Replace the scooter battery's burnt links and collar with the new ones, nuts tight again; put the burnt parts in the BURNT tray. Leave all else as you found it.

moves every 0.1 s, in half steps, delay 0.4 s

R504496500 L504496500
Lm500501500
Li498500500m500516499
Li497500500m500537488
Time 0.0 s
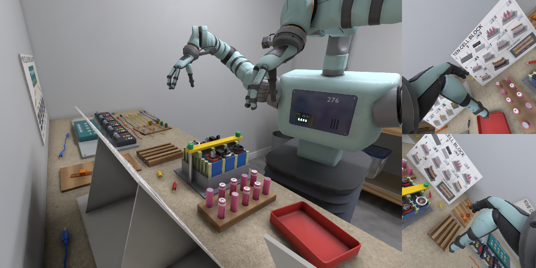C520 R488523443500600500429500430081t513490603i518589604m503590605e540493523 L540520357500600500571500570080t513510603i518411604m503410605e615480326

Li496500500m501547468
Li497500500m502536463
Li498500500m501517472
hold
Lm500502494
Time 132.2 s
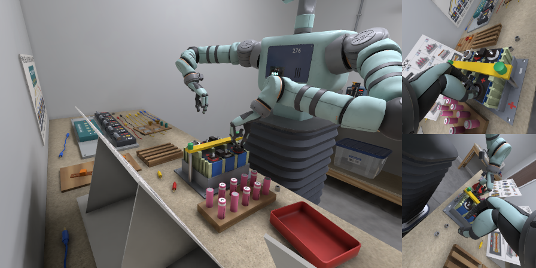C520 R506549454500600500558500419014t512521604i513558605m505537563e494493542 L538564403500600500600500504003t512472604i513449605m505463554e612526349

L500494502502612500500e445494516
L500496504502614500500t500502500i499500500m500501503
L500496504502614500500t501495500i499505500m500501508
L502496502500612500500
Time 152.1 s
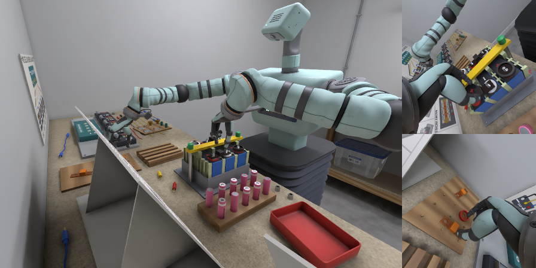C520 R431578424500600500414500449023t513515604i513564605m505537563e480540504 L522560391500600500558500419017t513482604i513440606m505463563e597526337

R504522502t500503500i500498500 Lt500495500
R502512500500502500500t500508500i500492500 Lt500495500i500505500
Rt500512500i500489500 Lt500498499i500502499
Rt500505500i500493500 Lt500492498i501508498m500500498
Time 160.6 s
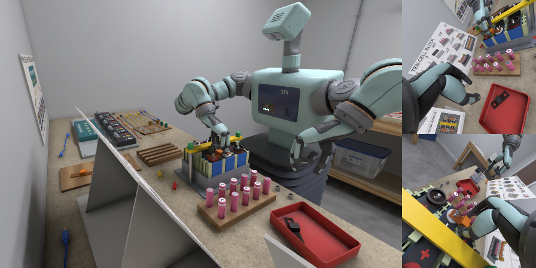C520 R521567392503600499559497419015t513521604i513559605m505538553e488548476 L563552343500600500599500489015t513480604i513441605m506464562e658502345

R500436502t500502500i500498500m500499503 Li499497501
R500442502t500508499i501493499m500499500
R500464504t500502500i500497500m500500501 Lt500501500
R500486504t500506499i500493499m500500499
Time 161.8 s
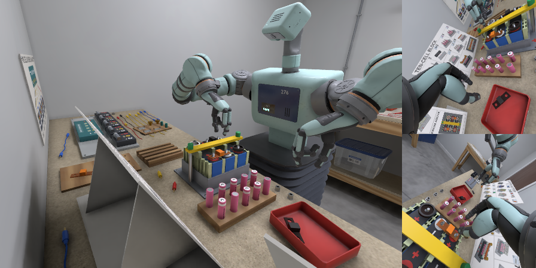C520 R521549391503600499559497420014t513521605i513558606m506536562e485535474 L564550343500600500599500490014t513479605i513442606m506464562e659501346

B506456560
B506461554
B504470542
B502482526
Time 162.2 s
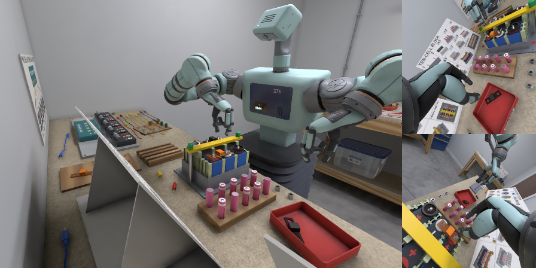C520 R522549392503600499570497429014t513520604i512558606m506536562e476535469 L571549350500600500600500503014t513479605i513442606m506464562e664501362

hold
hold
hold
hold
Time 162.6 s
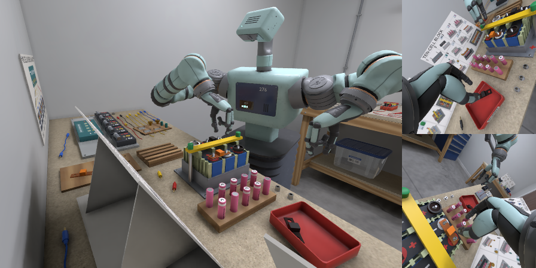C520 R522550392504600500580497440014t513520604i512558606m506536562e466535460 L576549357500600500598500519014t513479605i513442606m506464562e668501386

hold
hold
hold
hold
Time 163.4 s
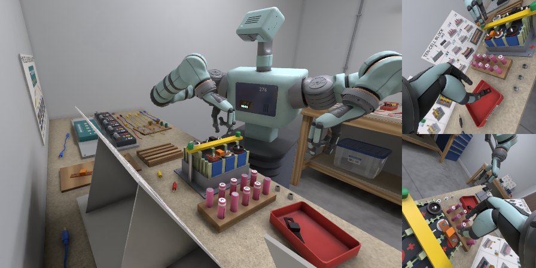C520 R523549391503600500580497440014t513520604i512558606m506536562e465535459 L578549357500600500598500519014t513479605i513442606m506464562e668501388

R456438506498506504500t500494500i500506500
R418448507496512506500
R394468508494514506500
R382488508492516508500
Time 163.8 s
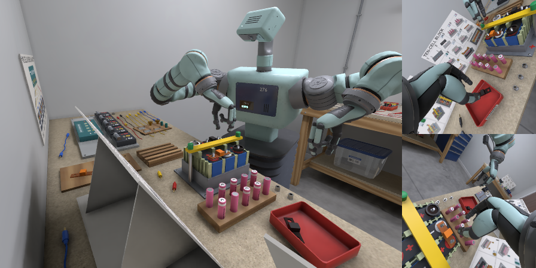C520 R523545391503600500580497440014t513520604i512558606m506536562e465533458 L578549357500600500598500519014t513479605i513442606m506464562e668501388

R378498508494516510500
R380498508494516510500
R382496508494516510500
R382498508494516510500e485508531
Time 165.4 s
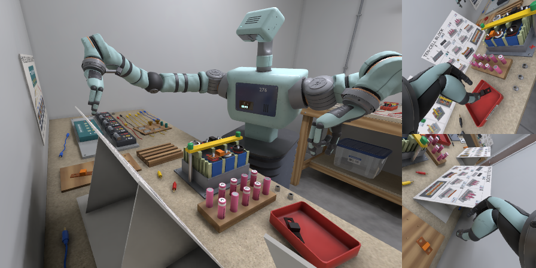C520 R423537396476596488546500411023t512515604i512564606m506536562e452524479 L578549357500600500598500519014t513479605i513442606m506464562e668501388

R498616500
R502614502500500502500
R504592502
R504564502
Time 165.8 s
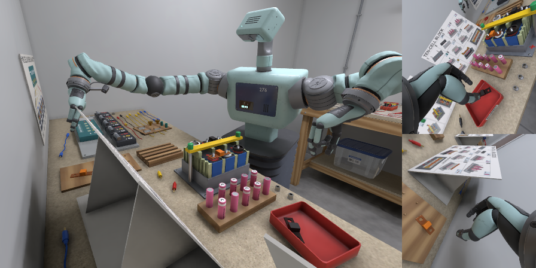C520 R408553396471595487539499408023t512515604i512564606m506536562e453528477 L578549357500600500598500519014t513479605i513442606m506464562e668501388

R502532502
R502508502
hold
hold
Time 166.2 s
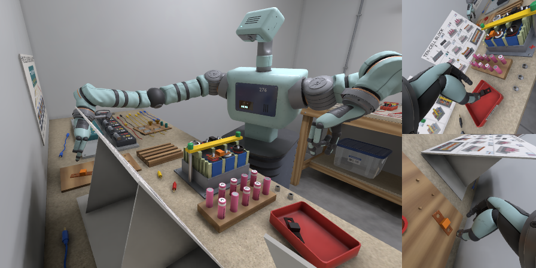C520 R408576396470595487539500408023t512515604i512564606m506536562e454541479 L578549357500600500598500519014t513479605i513442606m506464562e668501388

hold
hold
R504496502
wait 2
R502514504500502500500
R504530504500504500500
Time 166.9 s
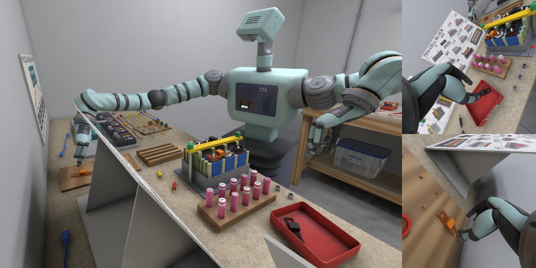C520 R408579396470595487539500408023t512515604i512564606m506536562e454543479 L578549357500600500598500519014t513479605i513442606m506464562e668501388

R504536506500506500500
R502532506
R500526504
R500518504500502500500t500503500i500496500
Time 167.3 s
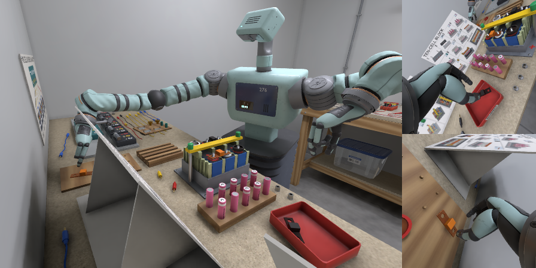C520 R408581396470595487539500408023t512515604i512564606m506536562e454544479 L578549357500600500598500519014t513479605i513442606m506464562e668501388

R502508502t500509500i500490500
R502500502498502500500t500508500i500492500
Rt501506499i501493498m500500499
R502498504500498500500t500501500i500496499m499500500
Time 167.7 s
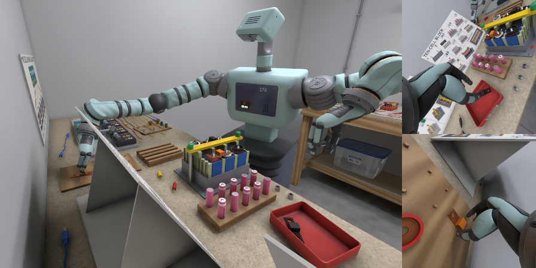C520 R408589397470595488536500407023t512515604i512564606m506536562e455548480 L578549357500600500598500519014t513479605i513442606m506464562e668501388

Rt500502499i500495499
R502496502t500508498i501490498m500500499
Rt501515496i502485495m500500497
Rt502516496i503485495
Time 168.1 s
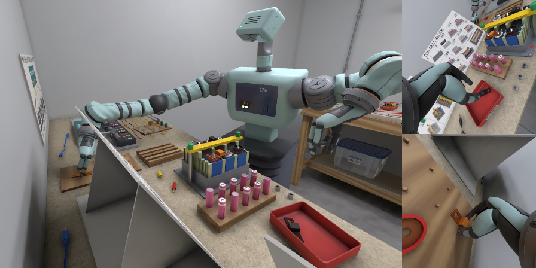C520 R408590397470595488535499406012t513522604i513556606m506536562e455549480 L578549357500600500598500519014t513479605i513442606m506464562e668501388

Rm500500497
R502492502m500500497
R502488502i502485495
R502482504m500500497
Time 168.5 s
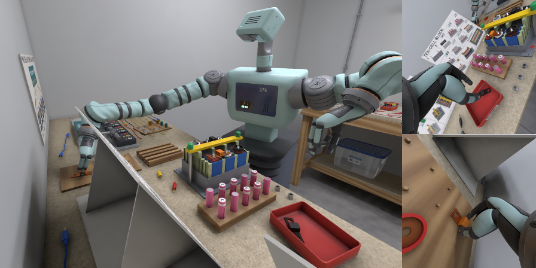C520 R408590397470595488536500407010t513522604i513553605m505536561e456549480 L578549357500600500598500519014t513479605i513442606m506464562e668501388

R502478504
R502482502
Rm500500498
hold
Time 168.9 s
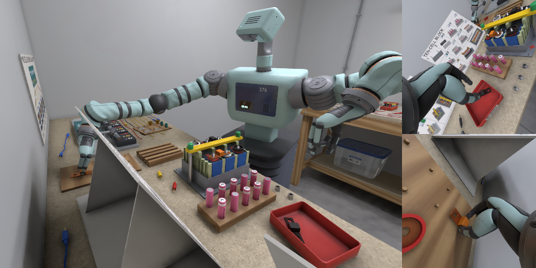C520 R408589396470595488536500407009t513523604i514553605m505536557e455548480 L578549357500600500598500519014t513479605i513442606m506464562e668501388

hold
R502468504m500501499
R502436504
R502408502
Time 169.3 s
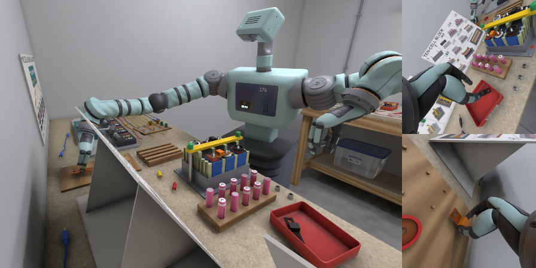C520 R408587397470595488536500407009t513523604i514553605m505536555e455547480 L578549357500600500598500519014t513479605i513442606m506464562e668501388

R502390502e490442492
R504384504
R506384510
R523396527502500496500
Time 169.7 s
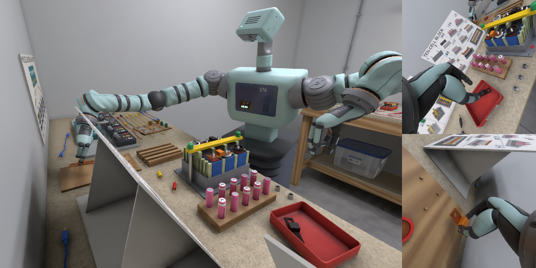C520 R408578397470595488536500407010t513523604i514553605m505537553e454545481 L578549357500600500598500519014t513479605i513442606m506464562e668501388

R544416548504500492500
R560450568504500490500
R571480581504500488500
R575494587505500486500
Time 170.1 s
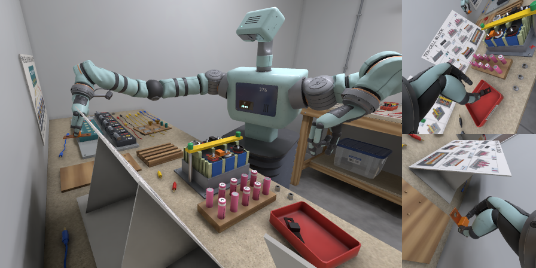C520 R409556397470595488536500407010t513523604i514553605m505537553e451533481 L578549357500600500598500519014t513479605i513442606m506464562e668501388

R577498587505500484500
R577500587505500484500
R577500587505500484500
R579500587507500484500
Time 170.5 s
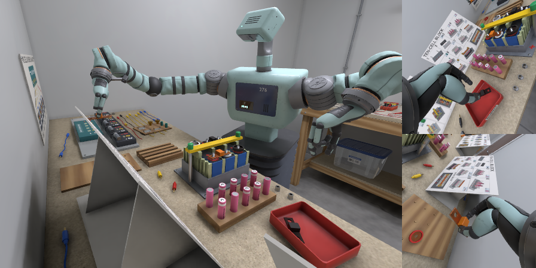C520 R423544413476597491535500406010t513523604i514553605m505537553e447531497 L578549357500600500598500519014t513479605i513442606m506464562e668501388

R579498587507500484500
R577498585505500484500
R571500583505500484500
R560500568505500486500
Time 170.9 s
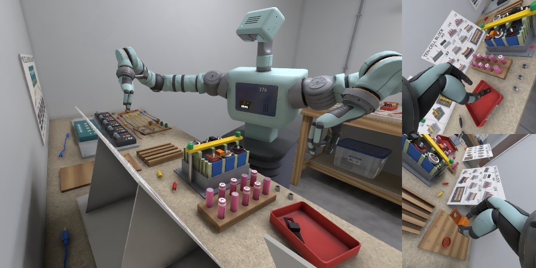C520 R441544432486599495534500406010t513523604i514553605m505537553e447528519 L578549357500600500598500519014t513479605i513442606m506464562e668501388

R546498548504500490500
R525498525t502516495i501486495
R508498510502498498500e506488506
Re502490500
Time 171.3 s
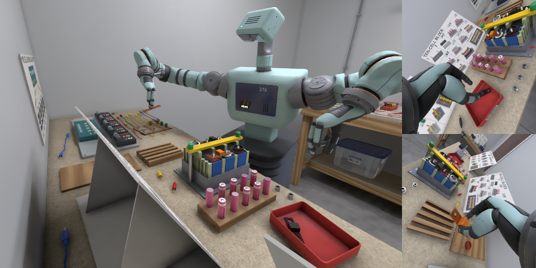C520 R457544450496600498534500406010t513523604i514553605m505537553e454518540 L578549357500600500598500519014t513479605i513442606m506464562e668501388

hold
hold
R502498504
hold
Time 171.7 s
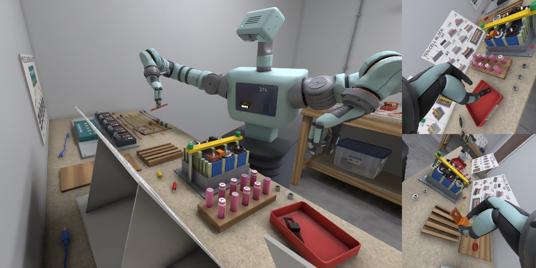C520 R462544454499600500534500406010t513523604i513553605m505537553e458512547 L578549357500600500598500519014t513479605i513442606m506464562e668501388

hold
R500500504
hold
hold
hold
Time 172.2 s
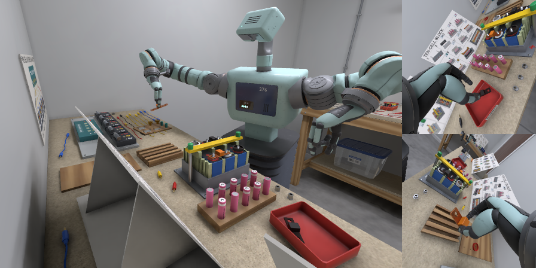C520 R462544454500600500535500406010t514523604i513553605m505537553e458512547 L578549357500600500598500519014t513479605i513442606m506464562e668501388

R504492502 L502492502
R504482504e502482502 L502482502e500492498
R502468504498500500500e504464504 L502468504e502480498
R502454506e506452504 L504456504498500500500e504474498
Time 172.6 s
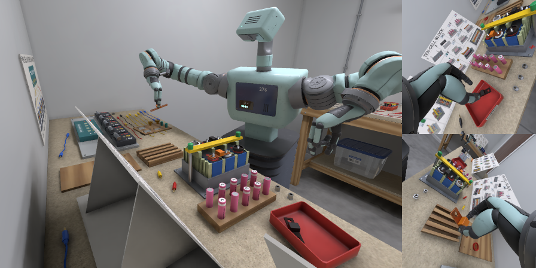C520 R461544455500600500535500406010t514523604i513553605m505537553e458513547 L578549357500600500598500519014t513479605i513442606m506464562e668501388

R504446508e504452502 L504448504e502476496
R502450504e500462498 L502450502e500478494
R500460502e496476498 L502460500e500480494
R500462500e496478496 L500462500e500478496
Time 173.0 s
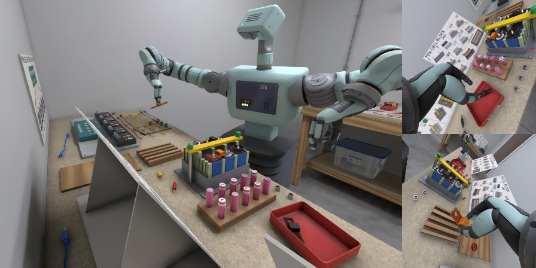C520 R462541454500600500535500406010t514523604i513553605m505537553e459509547 L578545357500600500598500519014t513479605i513442606m506464562e669499388

R500464500e498478498 L500464500e500478496
R502468502e498480498 L500466502e500480496
R502466504e498480498 L502468502e500480496
R502464502e498476496 L502466502e500478496
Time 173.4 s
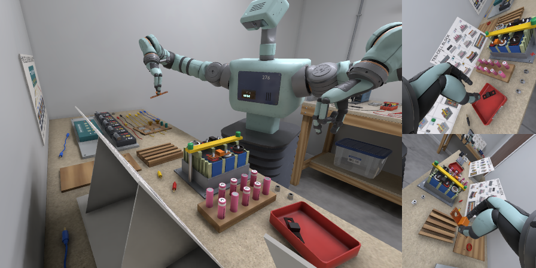C520 R462530455500600499535500406010t514523604i513553605m505537553e459500547 L578535358500600499598500519014t513479605i513442606m506464562e669493387

R502462502e498472496 L502460502e500476496
R500458502e498468496 L502458500e498474496
R500456500e498466496 L500458500e498472496
R500462500e500464496 L500464502e498472496
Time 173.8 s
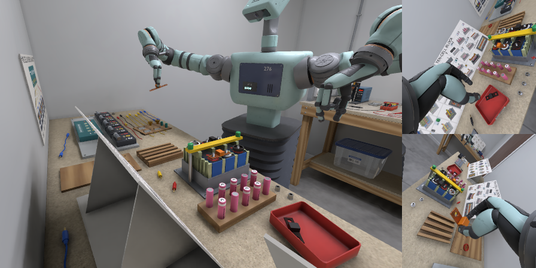C520 R462523455500600499535500406010t514523604i513553605m505537553e459494547 L578528357500600499598500519014t513479605i513442606m506464562e669488387

R502474500e500470498 L500476502e500476498
R502488502e500484498 L502488500502500500500e496490496
hold
hold
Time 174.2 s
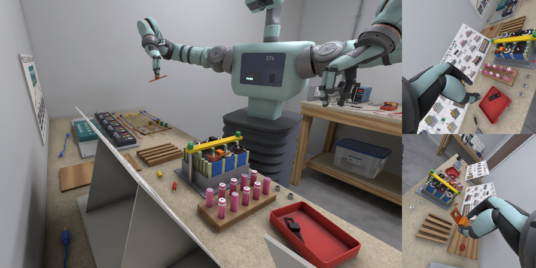C520 R462514455500600499534500406010t514523604i513553605m505537553e459487546 L578519357500600499598500519014t513479605i513442606m506464562e669482386

L500494502
R502494502500500500500
Rt500515495
B495502500
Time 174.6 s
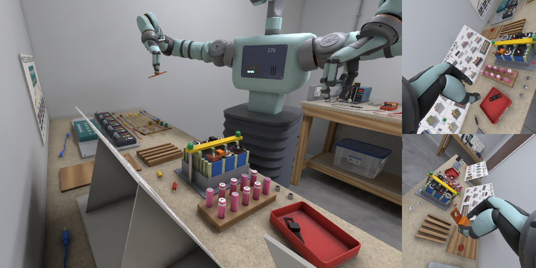C520 R462511455500600500535500406010t514523604i513553605m505537553e459483546 L578516357500600500598500519014t513479605i513442606m506464562e669479386

B485506500
B479508500
B482507500
hold
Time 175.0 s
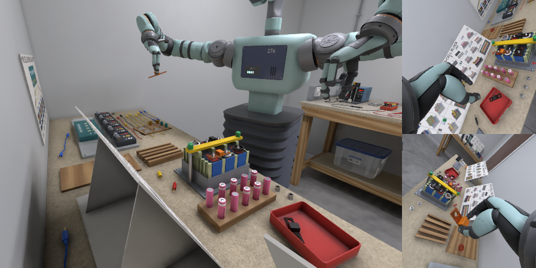C520 R462511455500600500535500406010t513523604i513553605m505537553e459483546 L578516357500600500598500519014t513479605i513442606m506464562e669479386

hold
hold
hold
hold
